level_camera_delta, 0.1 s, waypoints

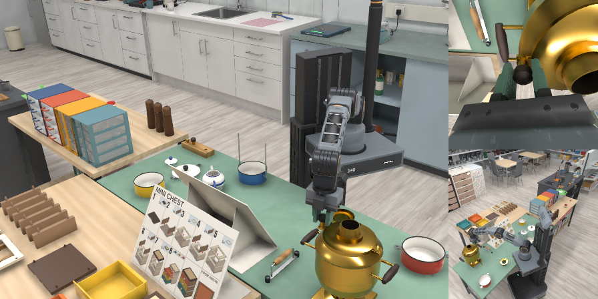R 250 814 1125, 0 100 0, 84 0 -54, 27. Base. Camera 1816, -3 45 89, 100 6 0

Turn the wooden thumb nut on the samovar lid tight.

R500500501500523500490 B500500500
